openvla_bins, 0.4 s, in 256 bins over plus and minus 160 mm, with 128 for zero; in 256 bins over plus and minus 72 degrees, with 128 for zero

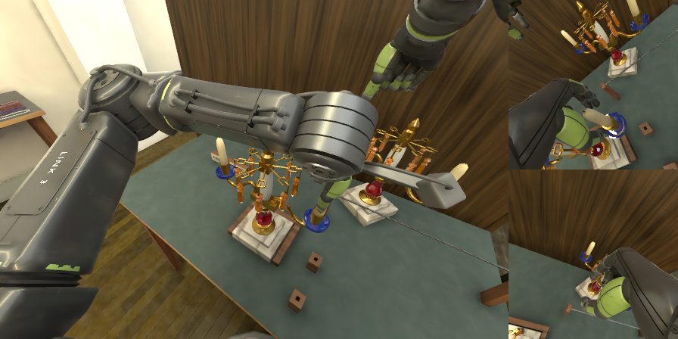R 223 -141 379, -19 60 77, 67 -50 56, 19, tips 15 23 124, 15 71 126, 6 43 74, -10 40 66, -22 39 59. L 141 55 376, -2 71 70, -57 57 -59, 36, tips 15 -22 124, 25 -73 124, 8 -74 125, -10 -41 60, -22 -40 54. Base. Head 12 42. Camera 569, 0 -74 -67

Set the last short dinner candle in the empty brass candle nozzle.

128 128 128 128 128 128 50 128 128 128 128 128 128 128 128 128 128 128 128 128 128 128 127 106 110 123 132 123 92 128 128 128 128 129 129 128 128 128 128 128 129 127 128 129 128 128 128 128 128
